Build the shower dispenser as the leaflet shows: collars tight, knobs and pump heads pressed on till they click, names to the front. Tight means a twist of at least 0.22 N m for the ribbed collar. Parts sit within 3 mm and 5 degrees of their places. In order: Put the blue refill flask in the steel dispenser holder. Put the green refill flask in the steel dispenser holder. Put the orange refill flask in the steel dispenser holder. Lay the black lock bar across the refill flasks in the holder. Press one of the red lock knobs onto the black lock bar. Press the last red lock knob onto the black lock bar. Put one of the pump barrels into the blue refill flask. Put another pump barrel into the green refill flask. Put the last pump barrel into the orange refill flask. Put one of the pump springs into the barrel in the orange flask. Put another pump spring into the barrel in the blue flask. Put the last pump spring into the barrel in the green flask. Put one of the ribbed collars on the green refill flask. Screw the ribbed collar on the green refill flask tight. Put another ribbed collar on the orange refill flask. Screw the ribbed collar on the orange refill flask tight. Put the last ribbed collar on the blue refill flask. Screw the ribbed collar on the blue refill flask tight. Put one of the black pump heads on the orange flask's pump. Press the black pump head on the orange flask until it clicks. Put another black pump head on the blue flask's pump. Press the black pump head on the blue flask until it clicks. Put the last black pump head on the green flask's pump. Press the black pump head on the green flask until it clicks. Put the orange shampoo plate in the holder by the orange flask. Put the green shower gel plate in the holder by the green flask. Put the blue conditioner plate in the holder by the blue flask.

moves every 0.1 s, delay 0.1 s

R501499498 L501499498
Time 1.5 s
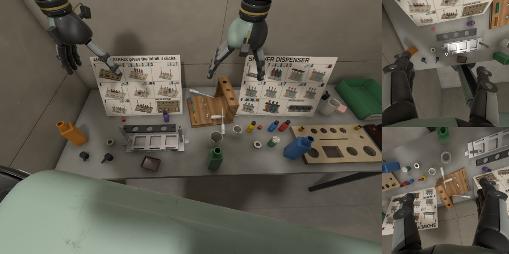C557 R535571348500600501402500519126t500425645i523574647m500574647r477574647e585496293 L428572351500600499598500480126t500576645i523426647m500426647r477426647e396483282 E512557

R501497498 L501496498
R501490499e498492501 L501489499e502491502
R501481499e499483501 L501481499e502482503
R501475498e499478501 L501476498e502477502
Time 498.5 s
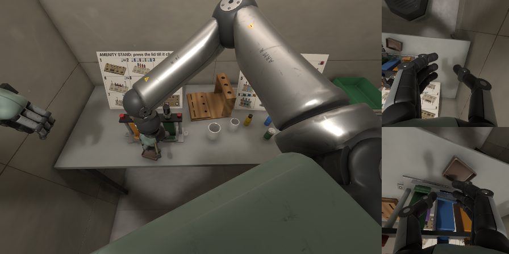C554 R461643336489596526409501458029t500474645i523521646m500521646r477529647e525534344 L385594315500600500400500497030t500525645i523477647m500477647r477477647e380504242 E474555

R495510517t500508498r500491498e497506500
R498505510t500505499i500501500m500501500r500492498
R499502505t500501500i500503501m500503501r500493499
hold
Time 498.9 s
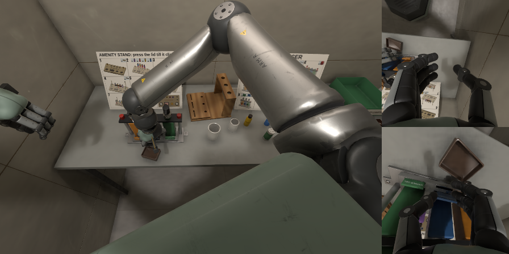C554 R458647341489596526409501458029t500474645i523521646m500521646r477529647e524536343 L385594315500600500400500497030t500525645i523477647m500477647r477477647e379504242 E474555

Ri500502500m500502500
hold
hold
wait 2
R502500500
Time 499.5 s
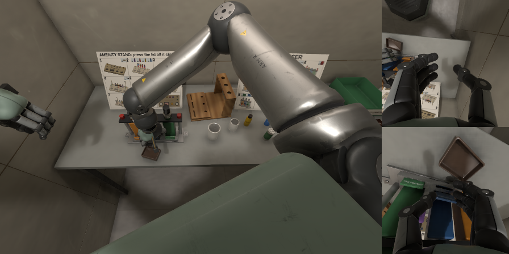C554 R458647341488596526409500458033t500473645i523523646m500523646r477528648e524536343 L385594315500600500400500497030t500525645i523477647m500477647r477477647e379504242 E474555

hold
R501499500
hold
R501499500
hold
R502498500501500498500
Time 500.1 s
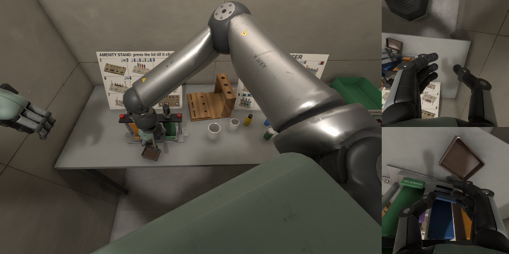C554 R458647341488596526409501458033t500473645i523523646m500523646r477528648e524536344 L385594315500600500400500497030t500525645i523477647m500477647r477477647e379504242 E474555

R502497500501500497500
R501497501501501497500
R500497501502501497500
R501498501
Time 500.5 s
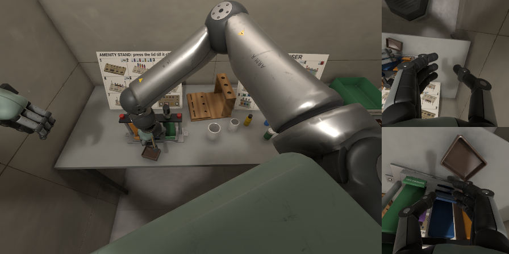C554 R459646342493596527409505458033t500473645i523523646m500523646r477528648e521535342 L385594315500600500400500497030t500525645i523477647m500477647r477477647e379504242 E474555

R501499502
R502499502504500500500
R502499502508500501500
R501499502510500501500
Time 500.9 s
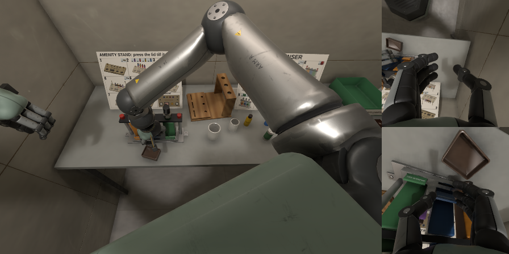C554 R459646343494595532409508459033t500473645i523523646m500523646r477528648e519535341 L385594315500600500400500497030t500525645i523477647m500477647r477477647e379504242 E474555

R501499502510501501500
R501500502510501501500
R501500502510501500500
R501500501510500500500
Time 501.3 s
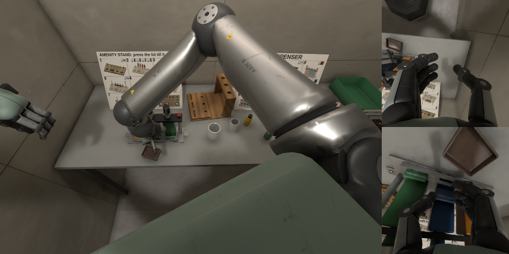C554 R459646345493589546409512461033t500473645i523523646m500523646r477528648e513536338 L385594315500600500400500497030t500525645i523477647m500477647r477477647e379504242 E474555

R501500501510500501500
R501500501510501501500
R501500501509501501500
R501499501506500500500
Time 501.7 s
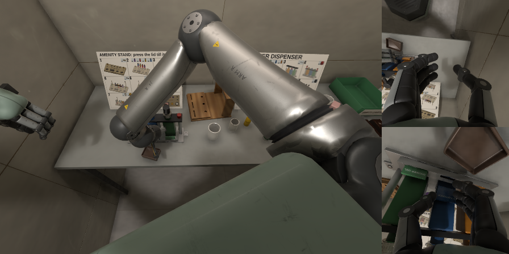C554 R458646345492581558408517464033t500473645i523523646m500523646r477528648e506538335 L385594315500600500400500497030t500525645i523477647m500477647r477477647e379504242 E474555

R501499500500500500500
R502500497490500499500e517494510
R503501494481500499500
R502502493479499500500
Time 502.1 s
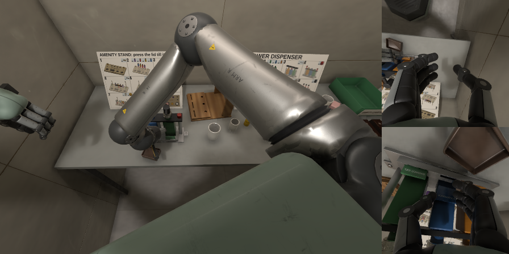C554 R459646345493585552408516463033t500473645i523523646m500523646r477528648e512536338 L385594315500600500400500497030t500525645i523477647m500477647r477477647e380504242 E474555

R501504494482499500500t500504499r500493498
R500503496488500500500
R500501497494500500500
hold
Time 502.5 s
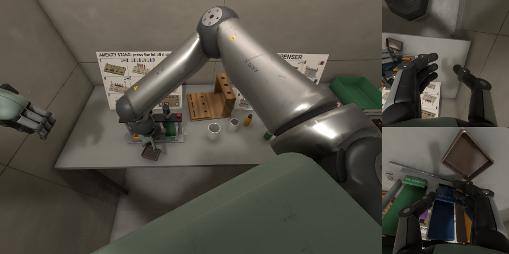C554 R458648342493594532409507460033t500473645i523523646m500523646r477528647e519537341 L385594315500600500400500497030t500525645i523477647m500477647r477477647e379504242 E474555

R501499499499500501500
hold
hold
R502501500500500499500
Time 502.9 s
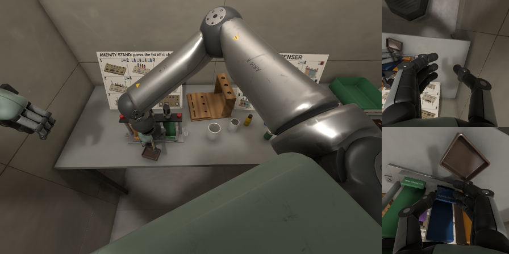C554 R459648342493595531409506460033t500473645i523523646m500523646r477528647e520537342 L385594315500600500400500497030t500525645i523477647m500477647r477477647e379504242 E474555

R501502500
R501503499
R501503499
R502502500499500500500
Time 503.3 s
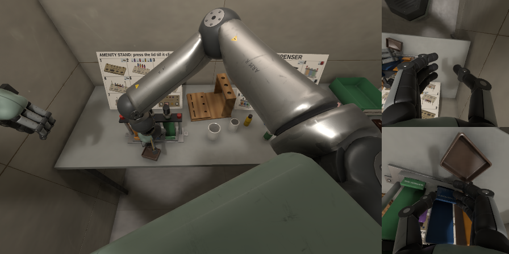C554 R459649342494595531409507460033t500473645i523523646m500523646r477528647e519538342 L385594315500600500400500497030t500525645i523477647m500477647r477477647e379504242 E474555

R502502501e500500500
R501502500498500500500
hold
R501500500499500500500
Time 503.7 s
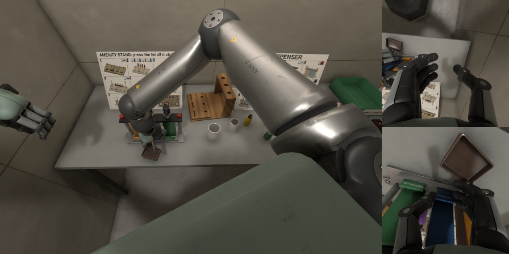C554 R459651342494596528409506460033t500473645i523523646m500523646r477528647e519538342 L385594315500600500400500497030t500525645i523477647m500477647r477477647e379504242 E474555

R502500500
R502500500
hold
hold
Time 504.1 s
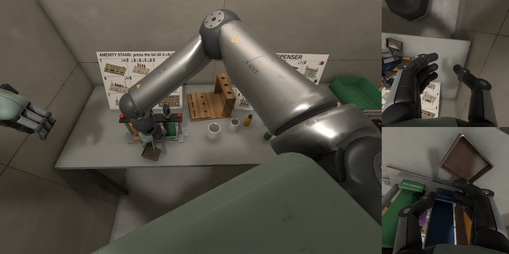C554 R459651342494596528409506459033t500473645i523523646m500523646r477528647e520538342 L385594315500600500400500497030t500525645i523477647m500477647r477477647e379504242 E474555

hold
Ri500496500
Ri500492498
hold
Ri500492497
Ri500493497
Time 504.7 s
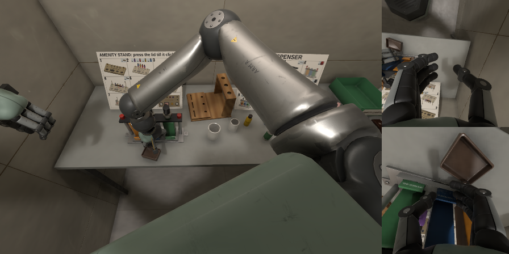C554 R459651342494596528409506459033t500473645i523515644m500523646r477528647e519538342 L385594315500600500400500497030t500525645i523477647m500477647r477477647e379504242 E474555

Ri500493497
Ri500493497
Ri500493497
hold
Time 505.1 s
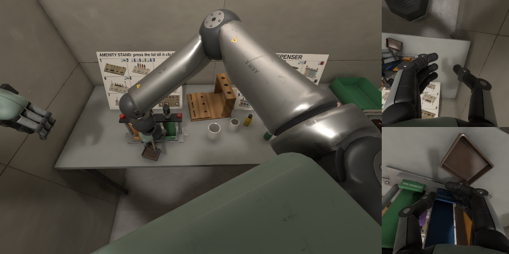C554 R459651342494596528409506459033t500473645i523506640m500523646r477528647e519538342 L385594315500600500400500497030t500525645i523477647m500477647r477477647e379504242 E474555

hold
R501501499
R502503499
R502504500
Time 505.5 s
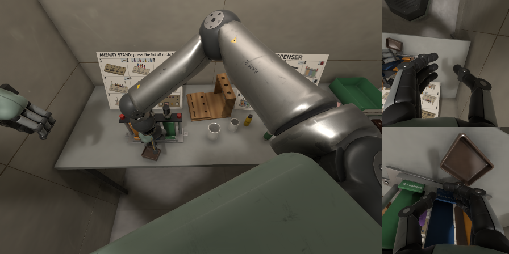C554 R459652342494596528409506459033t500473645i523504639m500523646r477528647e519539342 L385594315500600500400500497030t500525645i523477647m500477647r477477647e379504242 E474555

R501503500
R501503499
R501502499
hold
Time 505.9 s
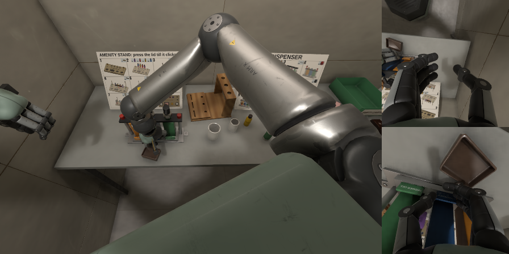C554 R459653342494596528409506459033t500473645i523504639m500523646r477528647e519540342 L385594315500600500400500497030t500525645i523477647m500477647r477477647e379504242 E474555

hold
Rt500492500i500493496r500504500
Rt500491500r500506500
Rt500491500i500493496r500506500
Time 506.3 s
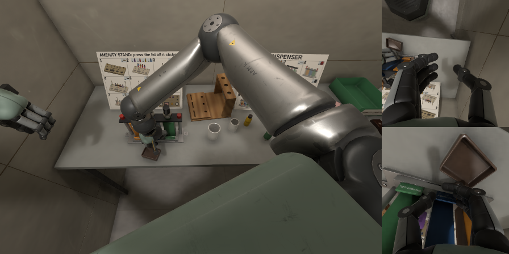C554 R459653342494596528409506459036t500470645i523501637m500523646r477529647e519540342 L385594315500600500400500497030t500525645i523477647m500477647r477477647e379504242 E474555

Rt500495500i500494496
Rt500500499i500494496r500501500
Rt500502500i500494496r500499500
Rt500503500i500494496
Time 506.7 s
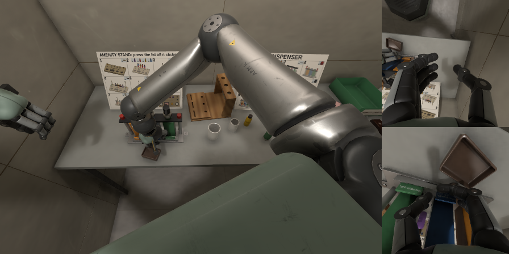C554 R459653342494596528409506459041t500465645i523492632m500523646r477533647e519540342 L385594315500600500400500497030t500525645i523477647m500477647r477477647e379504242 E474555

Ri500494495
Ri500494495
Ri500495495
Ri500496496
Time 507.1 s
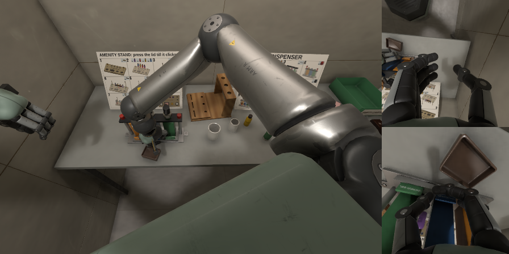C554 R459653342494596528409506459039t500467645i523485626m500523646r477533647e519540342 L385594315500600500400500497030t500525645i523477647m500477647r477477647e379504242 E474555

Ri500497496
R501498499t500502500i500519513m500506501r500496500
R502489497t500501500i500540521m500508501r500498500
R502479492t500500499
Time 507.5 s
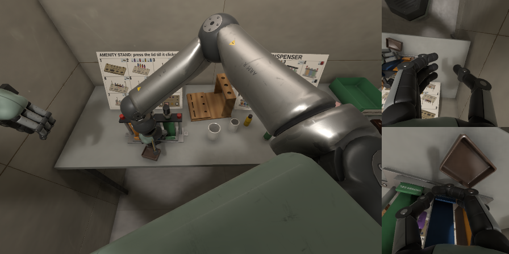C554 R459652342494596528409506459042t500468645i523500637m500527647r477531647e519539342 L385595315500600500400500497030t500525645i523477647m500477647r477477647e379504242 E474555

R504471482t500499500i500525510
R506468472i500517504e500477496
R511464470
R515462473
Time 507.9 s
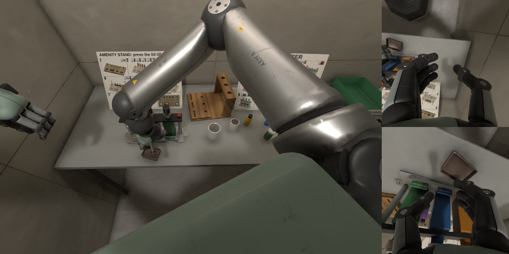C554 R461638332494596528409506459046t500467645i523528647m500531647r477531647e520529341 L385594315500600500400500497030t500525645i523477647m500477647r477477647e379504242 E474555

R521459481e515470498
R526458489e521458494
R527458493e526457492
R527457493e530463492
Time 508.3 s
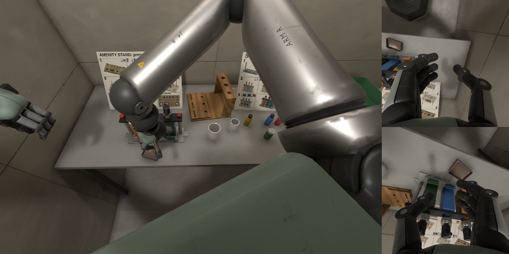C554 R471620326493596528409506459046t500467645i523531647m500531647r477531647e529513338 L385594315500600500400500497030t500525645i523477647m500477647r477477647e379504242 E474555

R526459493e530461488
R524463494e530464486
R518473495e523477490
R512481496
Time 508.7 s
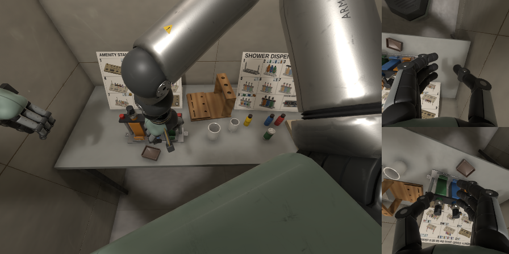C554 R481604323493596528409506459046t500467645i523531647m500531647r477531647e541498334 L385594315500600500400500497030t500525645i523477647m500477647r477477647e379504242 E474555

R507489498
R504495499
hold
hold
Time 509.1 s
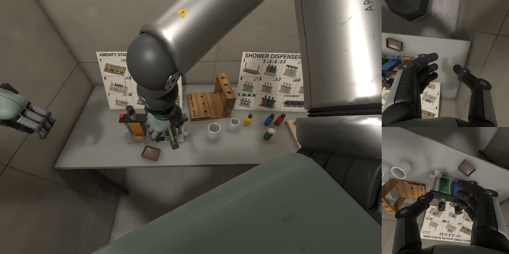C554 R483602323494596528409506459046t500467645i523531647m500531647r477531647e544497332 L385594315500600500400500497030t500525645i523477647m500477647r477477647e379504242 E474555

hold
R505489502499500500500t500497500i500503500m500503500r500504500
R510481506498500500500t500494500i500507500m500507500r500507500
R524484513496499499500t500490500i500510500m500510500r500510500
R537492521493498498500t500490500i500510500m500510500r500509500
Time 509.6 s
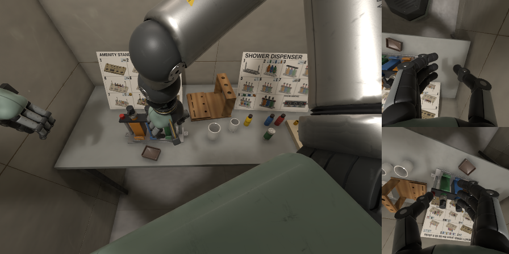C554 R486597325494596526409505459053t500464645i523535647m500535647r477535647e554496333 L385594315500600500400500497030t500525645i523477647m500477647r477477647e380504242 E474555

R544497526492498498500e559514504
R545498527492498498500e556515499
R544497527492498498500e551516496
R544497526492498497500e545517494
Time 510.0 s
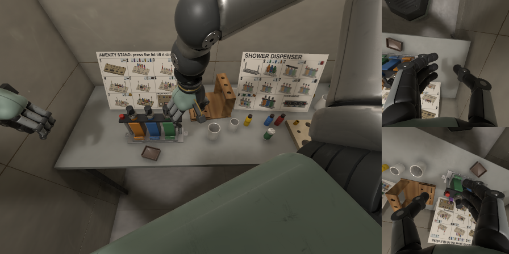C554 R504595336496599514411503455069t500456645i523543647m500543647r477542647e579503332 L385594315500600500400500497030t500525645i523477647m500477647r477477647e379504242 E474555

R541497525492498497500e536514493
R538498523493499498500e527509492
R530498518495499498500e517500491
R521498512496499498500e508498494
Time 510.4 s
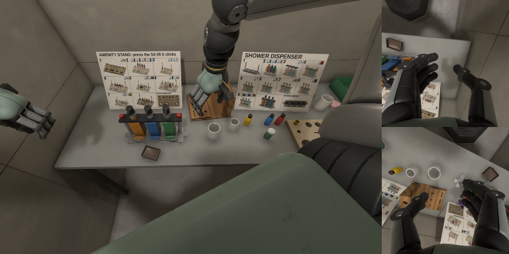C554 R521594347499600502412500453070t500456645i523543647m500543647r477542647e593507328 L385594315500600500400500497030t500525645i523477647m500477647r477477647e379504242 E474555

R511498506e502499498
hold
hold
hold
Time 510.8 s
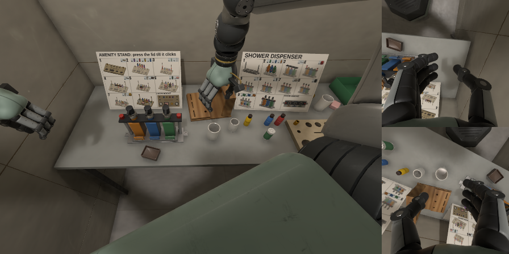C554 R525594350500600500412500452070t500456645i523543647m500543647r477542647e594506328 L385594315500600500400500497030t500525645i523477647m500477647r477477647e379504242 E474555

hold
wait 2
R499499499
hold
hold
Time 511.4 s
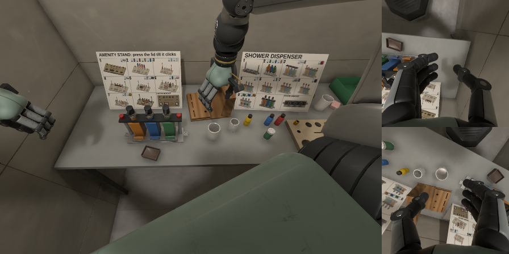C554 R525594350500600500412500452070t500456645i523543647m500543647r477542647e594506328 L385594315500600500400500497030t500525645i523477647m500477647r477477647e379504242 E474555

hold
hold
hold
hold
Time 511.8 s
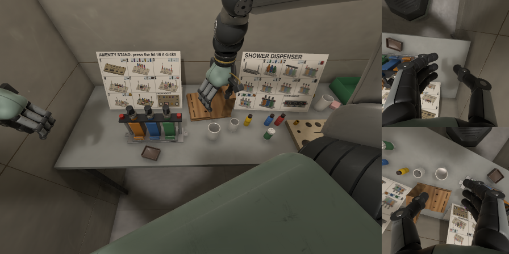C554 R525594350500600500412500452070t500456645i523543647m500543647r477542647e594506328 L385594315500600500400500497030t500525645i523477647m500477647r477477647e379504242 E474555

hold
hold
hold
hold
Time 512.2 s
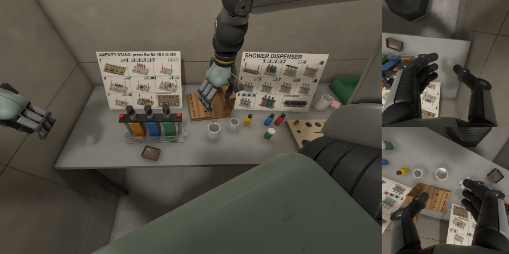C554 R525594350500600500412500452070t500456645i523543647m500543647r477542647e594506328 L385594315500600500400500497030t500525645i523477647m500477647r477477647e379504242 E474555

done
